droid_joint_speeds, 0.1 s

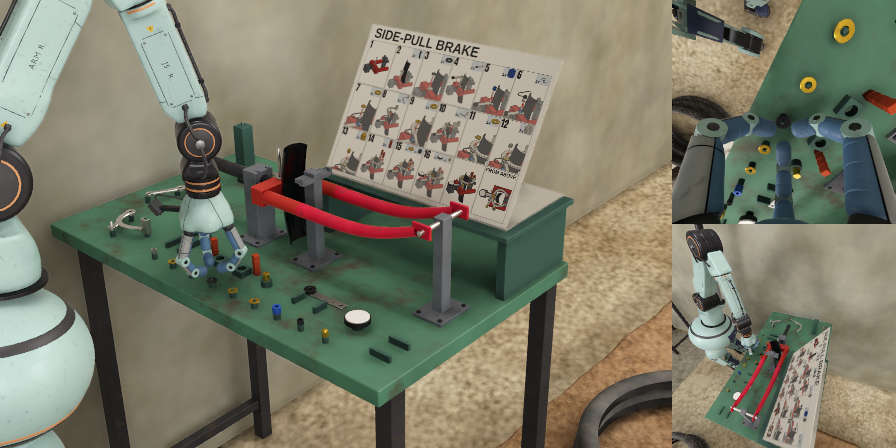R joints 32 19 137 17 17 -34, 253 -175 32, 0 0 -100, 97 -24 0, 20, tips 0 -18 133, 15 9 132, -16 9 133. Torso joints 245. Base. Camera -912 -1121 826, 78 46 -43, 50 -87 -3

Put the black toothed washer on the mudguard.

[-0.01, 0.16, 0.00, 0.18, -0.16, -0.17, 0.86, 0.000, 0.000, 0.000, 0.000, 0.000, 0.000, 0.000, 0.000, 0.000, 0.000, 0.000, 0.000, 0.00]
